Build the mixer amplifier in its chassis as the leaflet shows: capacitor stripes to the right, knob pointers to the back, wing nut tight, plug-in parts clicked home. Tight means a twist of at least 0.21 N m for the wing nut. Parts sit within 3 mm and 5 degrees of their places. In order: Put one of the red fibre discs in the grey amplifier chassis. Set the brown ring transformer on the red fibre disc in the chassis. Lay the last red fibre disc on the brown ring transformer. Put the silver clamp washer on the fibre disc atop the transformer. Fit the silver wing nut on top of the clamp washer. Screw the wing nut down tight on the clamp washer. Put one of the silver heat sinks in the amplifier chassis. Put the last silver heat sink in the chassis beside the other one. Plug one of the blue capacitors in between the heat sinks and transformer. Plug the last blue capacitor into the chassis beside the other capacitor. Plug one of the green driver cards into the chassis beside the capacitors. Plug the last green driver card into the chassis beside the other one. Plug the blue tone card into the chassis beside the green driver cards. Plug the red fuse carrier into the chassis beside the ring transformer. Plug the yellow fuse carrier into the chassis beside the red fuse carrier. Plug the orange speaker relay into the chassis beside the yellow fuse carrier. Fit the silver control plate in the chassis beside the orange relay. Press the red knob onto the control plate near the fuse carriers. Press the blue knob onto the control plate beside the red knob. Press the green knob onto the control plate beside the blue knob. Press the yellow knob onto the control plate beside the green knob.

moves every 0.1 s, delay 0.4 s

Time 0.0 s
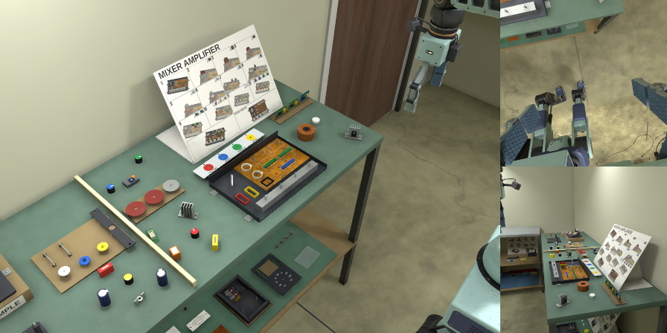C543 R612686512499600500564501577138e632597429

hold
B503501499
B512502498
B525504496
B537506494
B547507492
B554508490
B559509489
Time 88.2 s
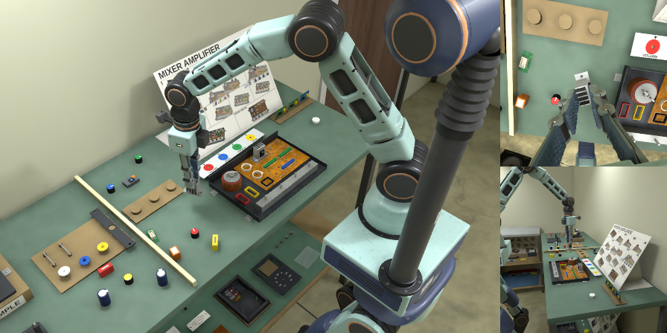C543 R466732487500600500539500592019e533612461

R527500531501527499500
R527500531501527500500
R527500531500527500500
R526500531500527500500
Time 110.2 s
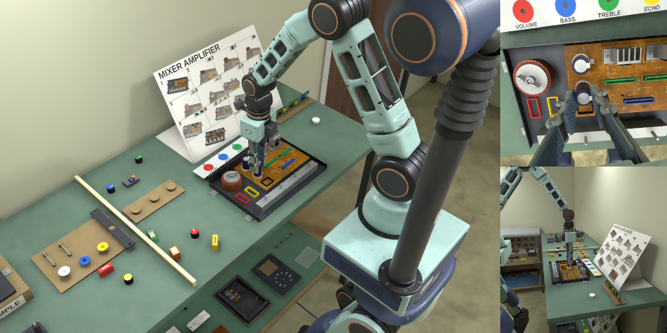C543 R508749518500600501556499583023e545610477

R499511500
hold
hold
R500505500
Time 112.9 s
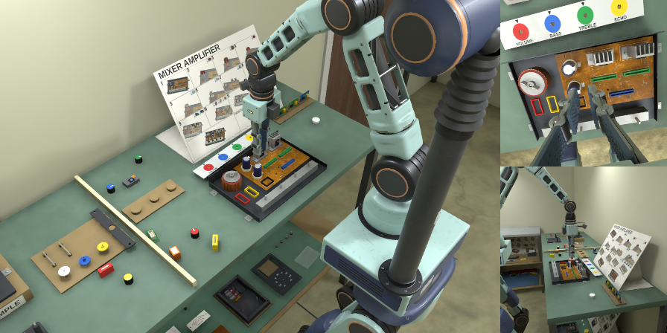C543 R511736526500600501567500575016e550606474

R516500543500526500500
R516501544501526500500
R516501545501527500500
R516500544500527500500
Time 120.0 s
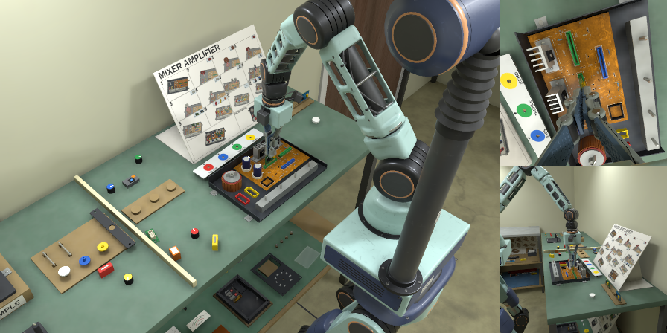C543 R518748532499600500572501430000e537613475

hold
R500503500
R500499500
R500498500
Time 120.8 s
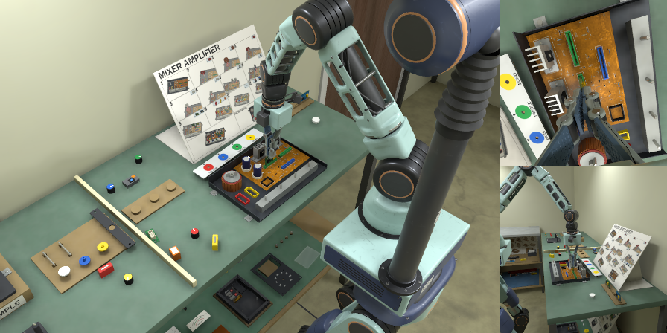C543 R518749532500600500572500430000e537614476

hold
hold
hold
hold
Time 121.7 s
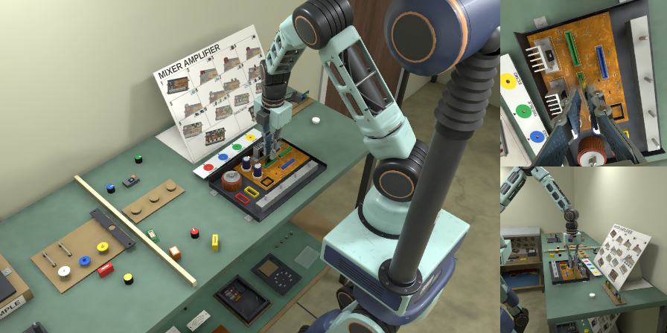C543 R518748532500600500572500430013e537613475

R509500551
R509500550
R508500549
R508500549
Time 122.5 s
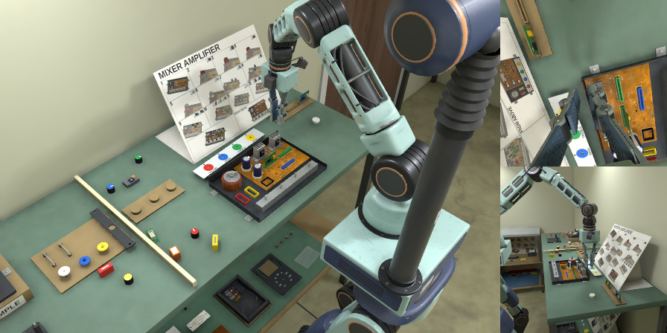C543 R524739565500600500572500430016e539623493

R503517522
R501512510
R500504503
hold
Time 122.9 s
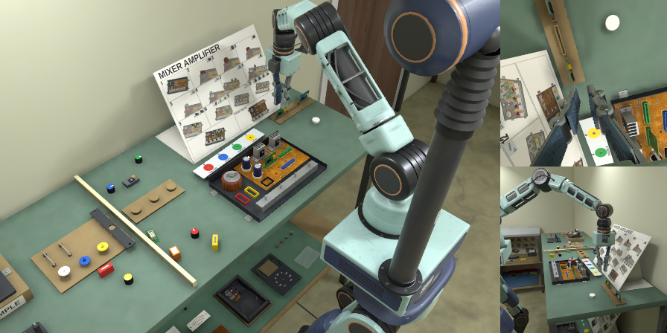C543 R528740589500600499571499430016e542639510

hold
hold
hold
R501506500
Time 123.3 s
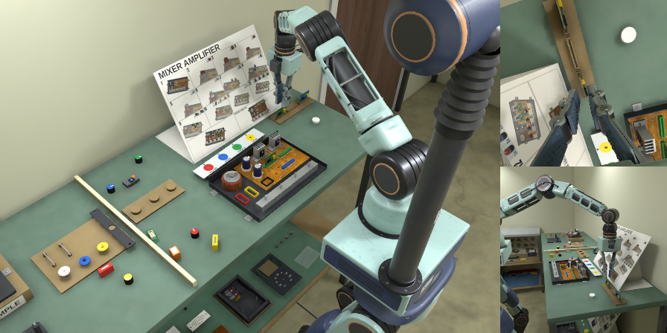C543 R529744593500600500571500430016e542642513

R501512500
R501514500
R501512500
R500507500
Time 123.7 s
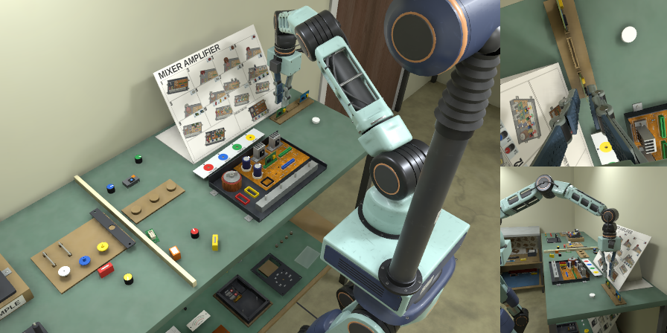C543 R529745593500600501571500430016e542642512

hold
hold
R500499500500500500484
hold
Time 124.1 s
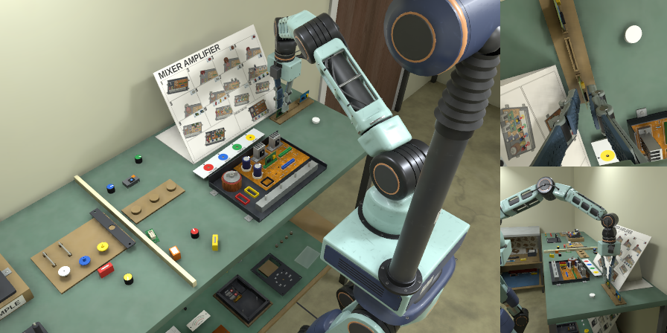C543 R529750593500600500571500430016e542644513

hold
hold
hold
hold
hold
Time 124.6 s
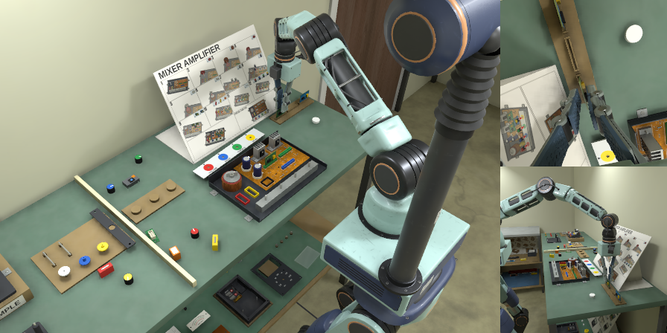C543 R529750593500600500571500430008e542645514

hold
R501483500
R501465498
R500457491e500478486
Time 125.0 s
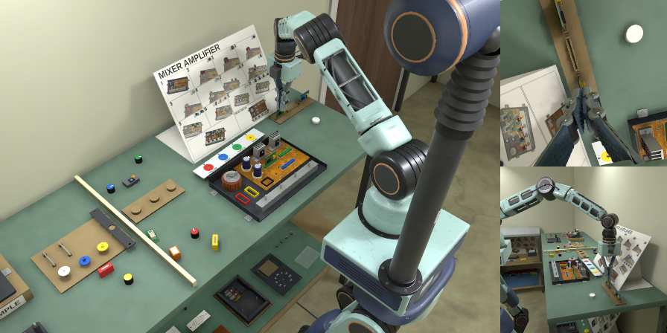C543 R529750593500600501571500430000e542645514

R500461482e499473480
R501476468e498468473
R501490454
R501499448
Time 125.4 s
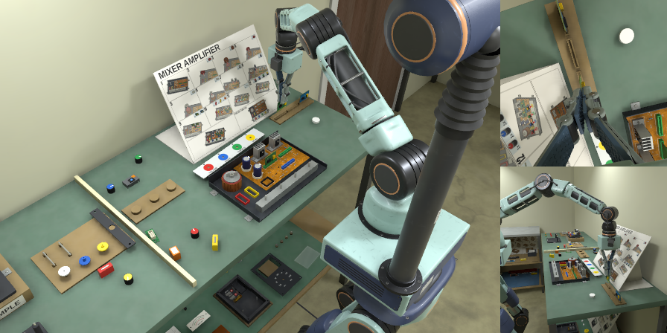C543 R530740592500600501571501430000e543641512

R501500447
R502500448
R502501449
R501509453
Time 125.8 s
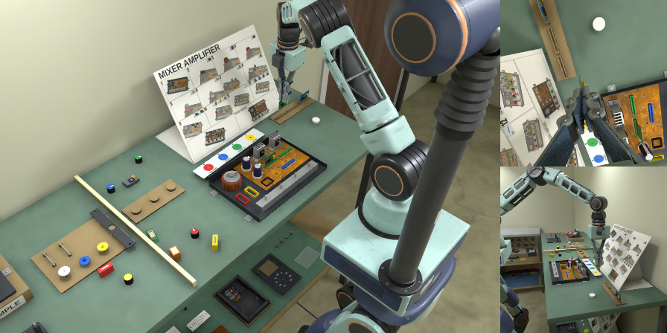C543 R530731576499600501571501430000e542626499

R501519458
R500526474
R500528490499500500500
R500519499
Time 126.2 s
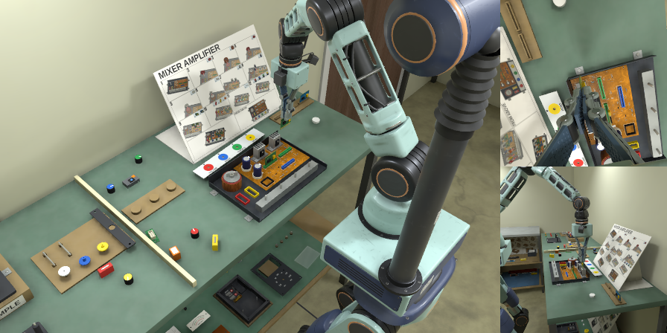C543 R530732554500600501571501430000e544613483

hold
hold
hold
hold
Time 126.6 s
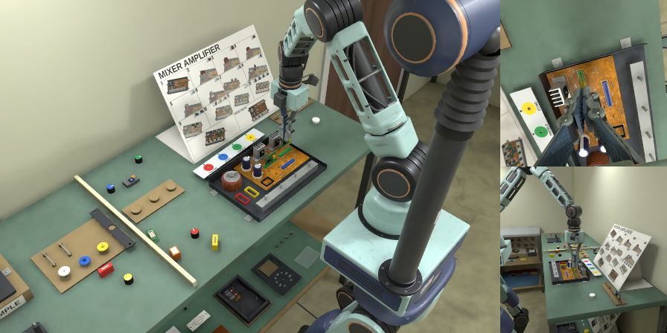C543 R530743544500600500571500430000e543612480

hold
R500504500
R499508500499499500500
R499509500
R500508500
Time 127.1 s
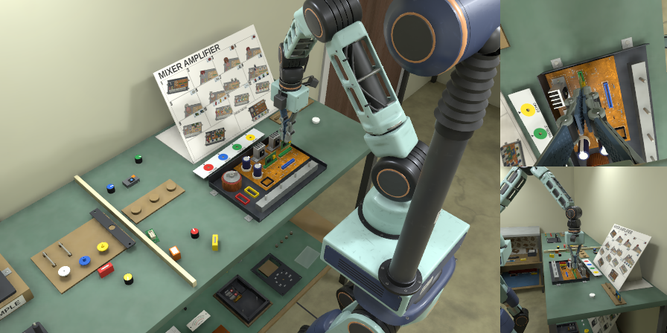C543 R530743544500600500571500430000e542613481

R500508500
R500508499500500501500
R500509499
R500510499
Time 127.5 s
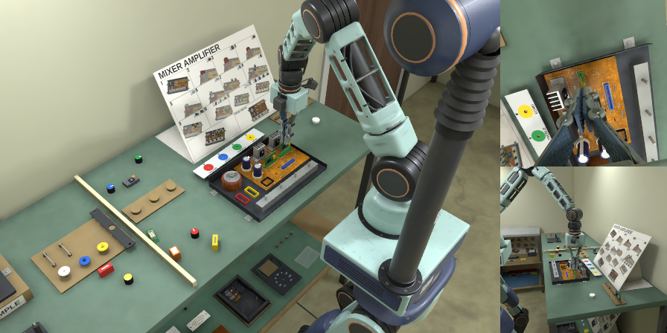C543 R530746544500600499572499430000e542614483

hold
R500507499
hold
hold
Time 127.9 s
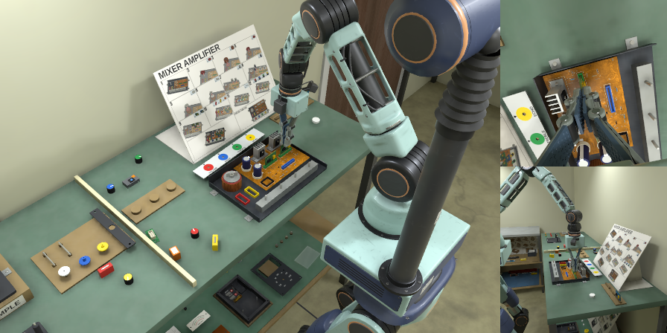C543 R530748544499600500572501430000e541615484

R500503499
R500499499
hold
R500498500
hold
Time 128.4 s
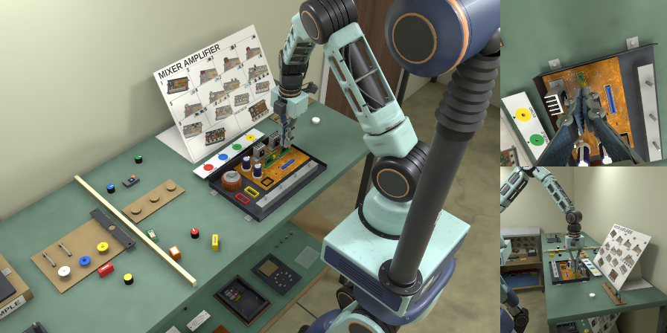C543 R530749544499600500572501430000e541616484

hold
R500498500500500500510
R500498500500500500507
hold
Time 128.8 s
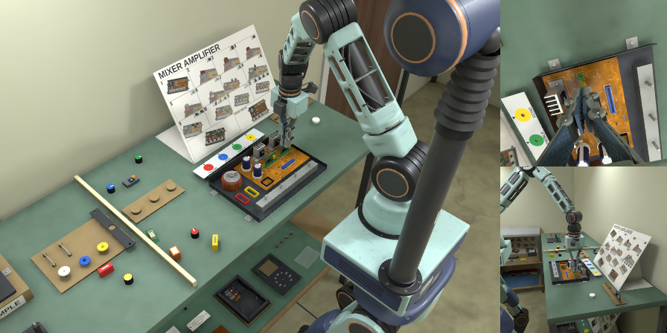C543 R530749544500600500572500430000e541616484

R500500500
hold
hold
R501485504
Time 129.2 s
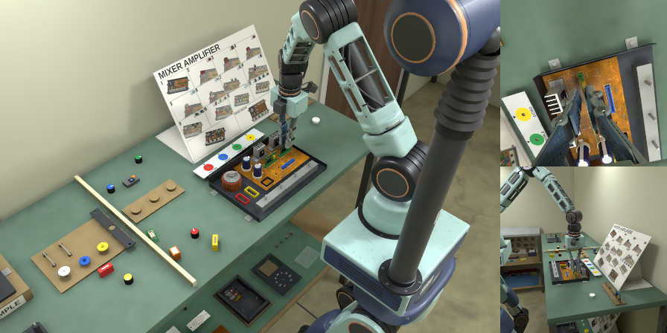C543 R530748544500600500572500430013e541615484

R503472511500500500503
R508478527
R512491542
R514499549
R514500550
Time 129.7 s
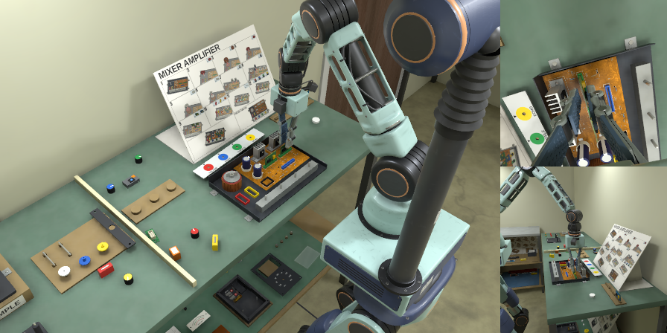C543 R531744546500600500572500430013e543613482

R514500550
R514501549
R514500549
R513500549501500500500
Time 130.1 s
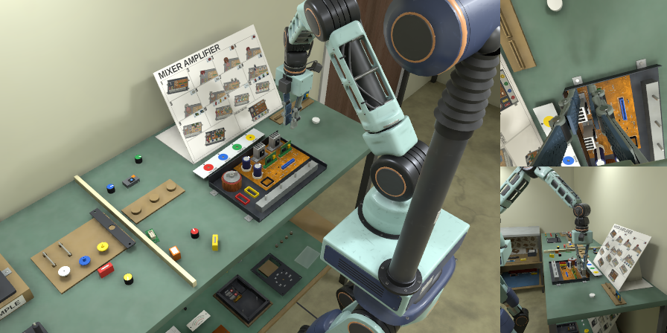C543 R536739564500600499572500430016e544621495

R513500549
R514501550
R513501549
R512501546
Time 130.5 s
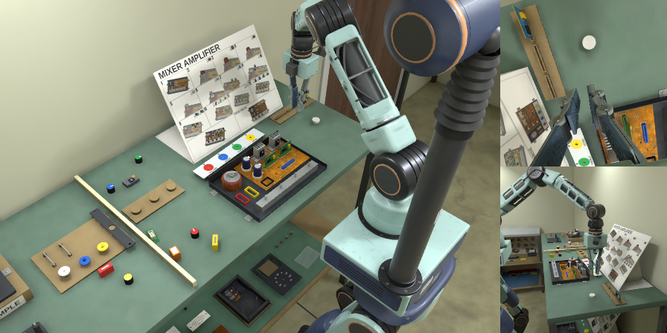C543 R541739583500600499572499430016e546630506

R509508535
R506516524
R502514513
hold
